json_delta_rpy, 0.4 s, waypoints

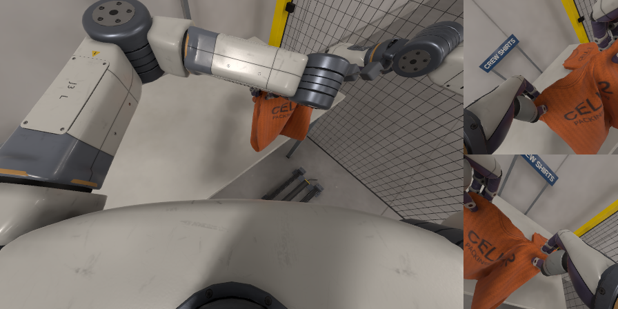R 548 -271 1133, 25 15 -96, 81 50 29, 3, tips 23 40 124, 16 60 126, 4 55 125, -12 49 122, -27 51 109. L 483 -102 1133, 28 9 -96, -91 -29 -29, 5, tips 16 -38 124, 16 -59 126, 3 -57 127, -13 -50 123, -28 -50 109. Base. Head 0 63. Camera 113 1 1461, 45 0 -89, 0 -100 0

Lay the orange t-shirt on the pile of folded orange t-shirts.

{"right": {"position": {"x": 0.8, "y": -1.3, "z": -0.3}, "rotation": {"roll": 0.1, "pitch": 0.1, "yaw": -0.1}, "grip": 0.00, "thumb": {"thumb_x": -2.8, "thumb_y": 31.9, "thumb_z": -16.9}, "index": {"index_x": 3.9, "index_y": -23.3, "index_z": -9.0}, "middle": {"middle_x": 1.0, "middle_y": -9.0, "middle_z": -4.4}, "ring": {"ring_x": 0.0, "ring_y": -0.1, "ring_z": 0.0}, "little": {"little_x": 0.1, "little_y": 0.0, "little_z": 0.0}}, "left": {"position": {"x": 0.3, "y": -0.7, "z": -0.1}, "rotation": {"roll": 0.1, "pitch": 0.0, "yaw": 0.1}, "grip": 0.00, "thumb": {"thumb_x": 3.9, "thumb_y": -32.5, "thumb_z": -16.3}, "index": {"index_x": 4.2, "index_y": 23.9, "index_z": -9.7}, "middle": {"middle_x": 1.6, "middle_y": 12.4, "middle_z": -6.0}, "ring": {"ring_x": 0.2, "ring_y": 0.6, "ring_z": -1.3}, "little": {"little_x": 0.1, "little_y": 0.0, "little_z": 0.0}}, "base": {"forward": 53.2, "left": -69.2, "turn_left": 4.0}, "head": {"pan": -0.1, "tilt": -0.1}}
